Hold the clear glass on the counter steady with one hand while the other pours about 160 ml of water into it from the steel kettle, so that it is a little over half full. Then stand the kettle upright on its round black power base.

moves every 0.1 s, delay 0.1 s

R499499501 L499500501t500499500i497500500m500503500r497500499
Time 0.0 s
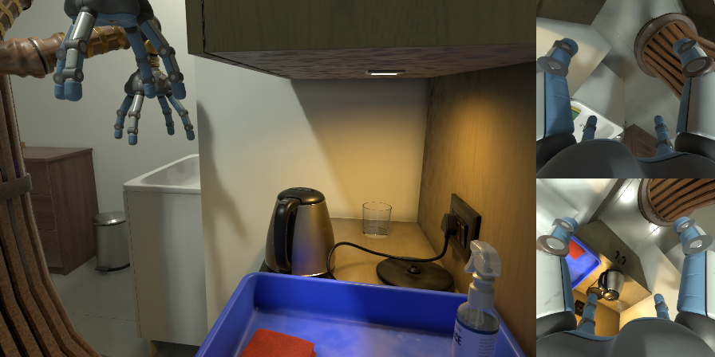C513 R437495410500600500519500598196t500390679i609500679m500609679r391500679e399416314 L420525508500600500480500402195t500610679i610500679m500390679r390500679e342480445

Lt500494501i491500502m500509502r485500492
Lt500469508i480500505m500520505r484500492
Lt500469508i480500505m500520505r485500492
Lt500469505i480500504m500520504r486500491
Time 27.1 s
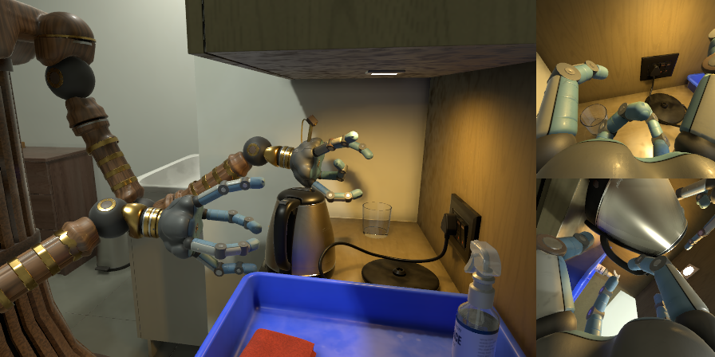C513 R493564417599511494509402484173t500417679i519500679m500609679r465500679e350584352 L559547470592514463482431430105t500650653i555500679m500526613r445500679e405587512

L495514514487490506500
L495513514487490506500
L495513514487491506500
L495513514487491505500
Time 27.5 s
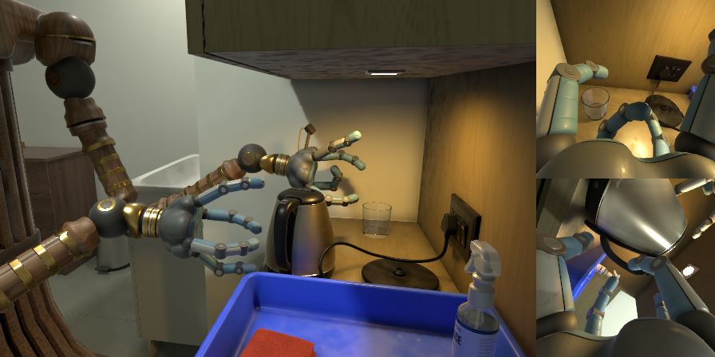C513 R493564417599511494509402484173t500417679i519500679m500609679r465500679e350584352 L557553476595517473499417444105t500650653i555500679m500526613r445500679e400590510

L495513514488491506500
L496514514488491506500
L497514514487491506500
L498516514486492506500
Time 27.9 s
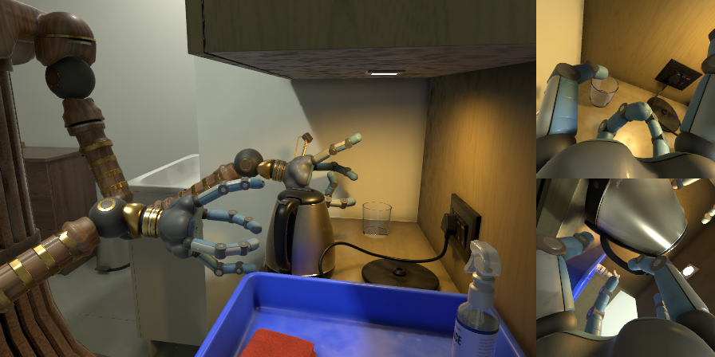C513 R493564417599511494509402484173t500417679i519500679m500609679r465500679e350584352 L556560483596521482513408463105t500650653i555500679m500526613r445500679e396591510

L501518513486494507500
L503520513486495507500
L505521513485496506500
L506522513485497506500
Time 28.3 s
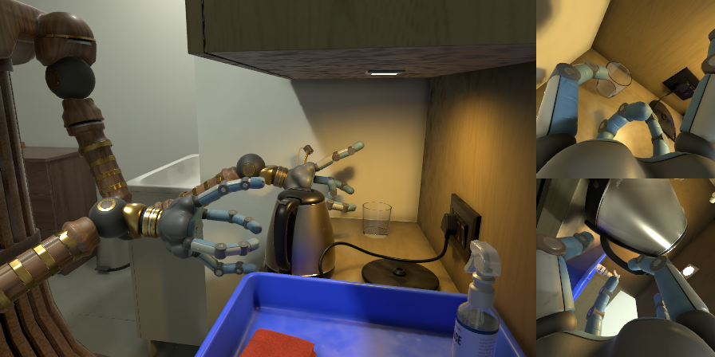C513 R493564417599511494510402484173t500417679i519500679m500609679r465500679e350584352 L557569489595528485526404486105t500650653i555500679m500526613r445500679e395591509

L505518511488498505500e504498493
L503513508491498504500e503497489
L500506504495499502500e502498492
L499502502e502499497
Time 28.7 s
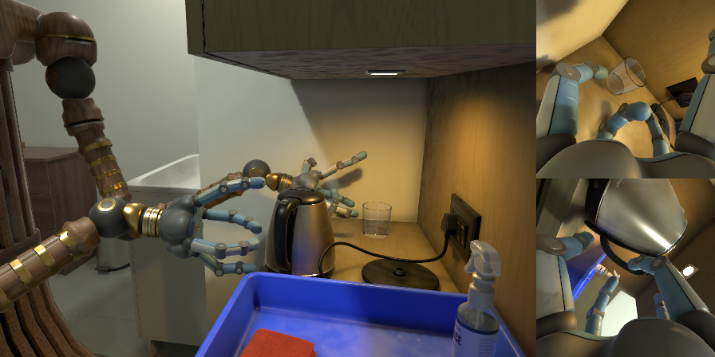C513 R493564417599511494510402484173t500417679i519500679m500609679r465500679e350584352 L559576492593532483533406503105t500650653i555500679m500526613r445500679e396591507

hold
hold
R506504498 L506502499500500501500
R512509495 L512505498
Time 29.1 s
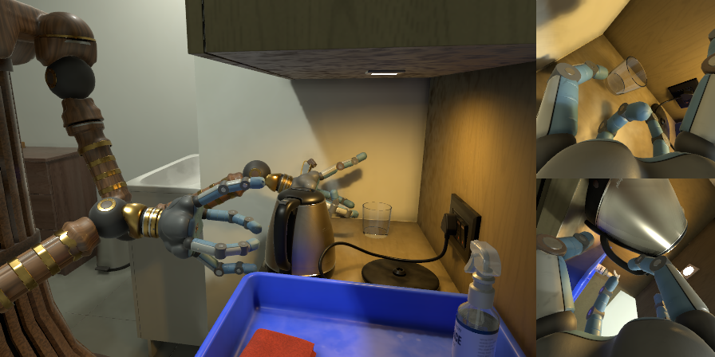C513 R493565417599511494509402484173t500417679i519500679m500609679r465500679e350584352 L559577493593532483533406503105t500650653i555500679m500526613r445500679e396591507

R515511494500499500500 L516507497500501501500
R516509494 L516507497e515491487
R517506494 L517506497e516490482
R517503495 L517505496501501500500e516489483
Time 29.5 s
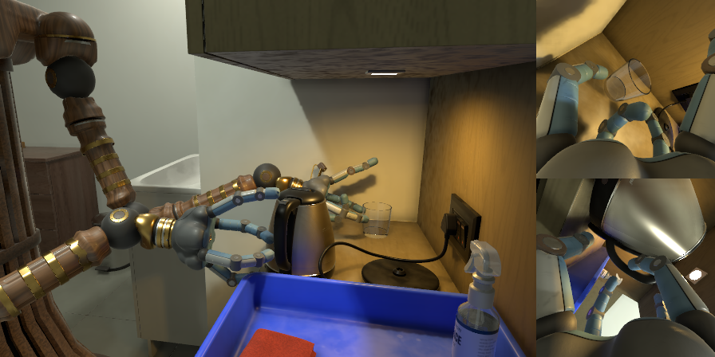C513 R500569414599511495510402484173t500417679i519500679m500609679r465500679e351584353 L567580491592534482535406503105t500650653i555500679m500526613r445500679e401588503

R514501498 L516504497e516488484
R510500498 L514503498e515489484
R508500499 L508502499
R508500498
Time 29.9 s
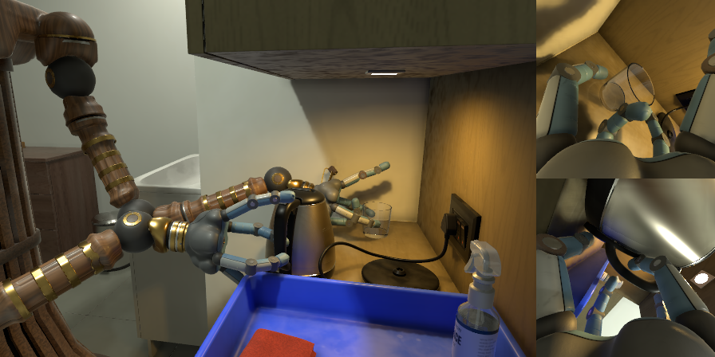C513 R507570412599511495510402484173t500417679i518500678m500609679r465500679e355584354 L574583490592534481535406502105t500650653i555500679m500526613r445500679e407583496

R505499500i504499502
Ri507499504 L499499500
Ri510499505
Ri512499505
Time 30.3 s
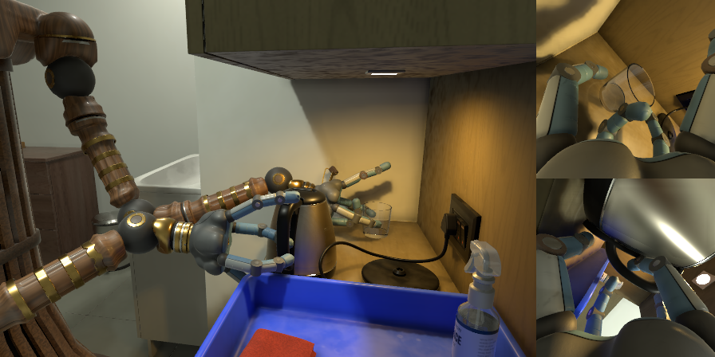C513 R508570412599511495510402484173t500417679i518500679m500609679r465500679e357584354 L574583489592534482535406502105t500650653i555500679m500526613r445500679e408583495

Ri511499504
Ri510500502
Ri506500500
Ri502500499
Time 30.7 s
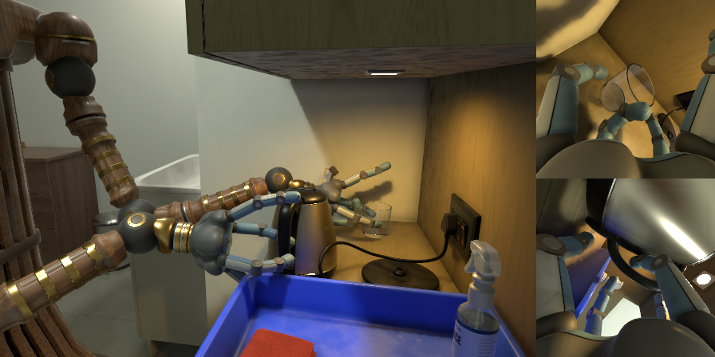C513 R508570412599511495510402484173t500417679i524500680m500609679r465500679e357584354 L574583489592534482535406502105t500650653i555500679m500526613r445500679e408583495

Ri498501498
Ri494501498
Ri491501498 L499499501
Ri492500500
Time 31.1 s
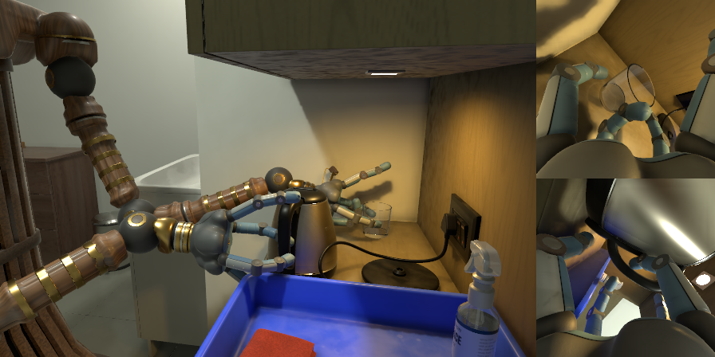C513 R509570412599511495510402484173t500417679i521500678m500609679r465500679e357584354 L574583490592534482535406502105t500650653i555500679m500526613r445500679e408583495

Ri492499500 L499499501i490500502r510500501
hold
Ri494499497 Li489500500r511500500
Ri498499497 Li489500499r513500499
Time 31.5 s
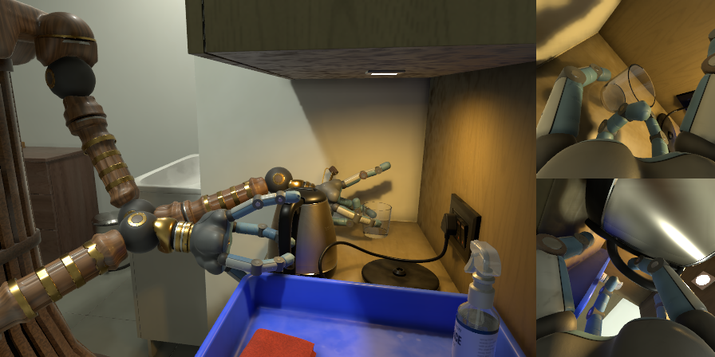C513 R508570412599511495510402484173t500417679i519500681m500609679r465500679e357584354 L574583490592534482535406502105t500650653i547500681m500526613r452500680e408583496

Ri504499499 Lr513500498
Ri507499500 Li490500498r514500498
Ri506499500 Li484500495r516500496
Ri501500498 Li482500494r518500494
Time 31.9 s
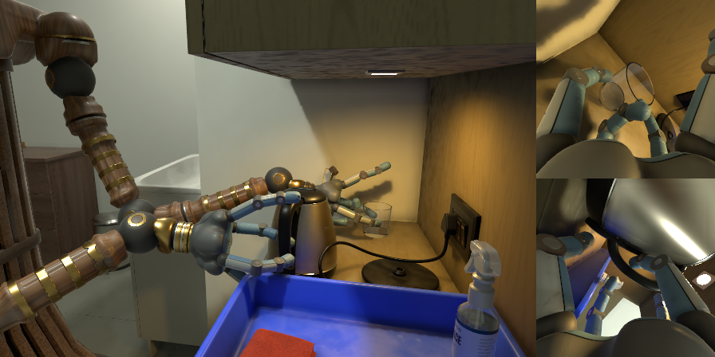C513 R508570412599511495510402484173t500417679i523499680m500609679r465500679e357584354 L574583490592534482535406502105t500650653i544500681m500526613r458500681e408583496

Ri497501498
Ri493502498 L500499500i482499494
Ri494501500
Ri493501500
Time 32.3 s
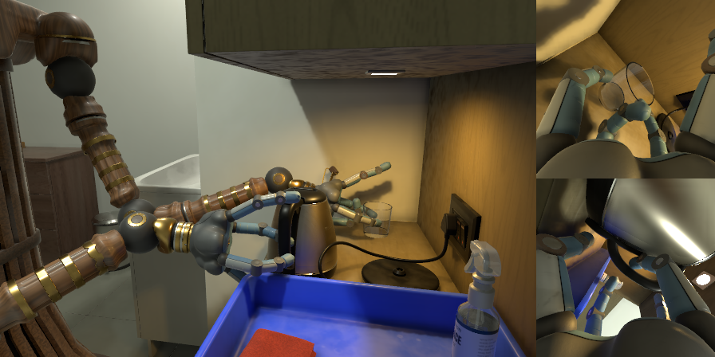C513 R509570412599511495510402484173t500417679i521500679m500609679r465500679e357584354 L574583490592534482535406502105t500650653i544500681m500526613r458500681e408583495

Ri493500500 L499499501
Rt500529500i500500499r508500501
Ri483500491
Rt500523499r508500501
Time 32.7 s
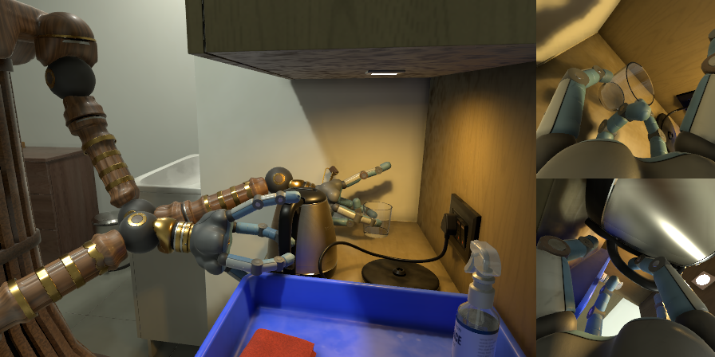C513 R509570412599511495510402484156t500434680i520500680m500609679r469500680e357584354 L574583490592534482535406502105t500650653i544500681m500526613r458500681e408583495

Rr510500499
Rt500506499
Rt500508498
Rt500511498
